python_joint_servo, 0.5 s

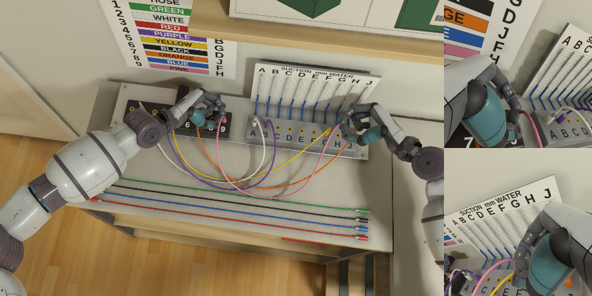R joints 110 53 -72 76 122 -40 21, 941 -252 143, -1 85 -53, 100 1 0, 0, tips 22 49 134, 28 65 136, 9 56 78. L joints 118 43 -92 82 105 -21 46, 947 72 75, 1 -83 -57, -100 -2 1, 0, tips 19 -50 134, 28 -65 137, 9 -55 79. Torso joints 292. Base. Camera 478 -9 1094, 34 6 -94, 16 -99 -1
right.servo_j([1.923, 0.927, -1.254, 1.318, 2.128, -0.691, 0.372])
right.gripper.move(0.000)
right.move_thumb(0.022, 0.049, 0.134)
right.move_index(0.028, 0.065, 0.136)
right.move_middle(0.009, 0.056, 0.078)
left.servo_j([2.054, 0.752, -1.598, 1.426, 1.836, -0.362, 0.797])
left.gripper.move(0.000)
left.move_thumb(0.019, -0.050, 0.134)
left.move_index(0.028, -0.065, 0.137)
left.move_middle(0.009, -0.055, 0.079)
torso.move(0.292)
base.move(0.000, 0.000, 0.000)

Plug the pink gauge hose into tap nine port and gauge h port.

right.move_thumb(0.026, 0.060, 0.128)
right.move_index(0.030, 0.054, 0.129)
left.servo_j([2.052, 0.751, -1.598, 1.426, 1.836, -0.361, 0.794])
left.gripper.move(0.004)
left.move_thumb(0.025, -0.041, 0.133)
left.move_index(0.027, -0.076, 0.135)
left.move_middle(0.008, -0.055, 0.092)
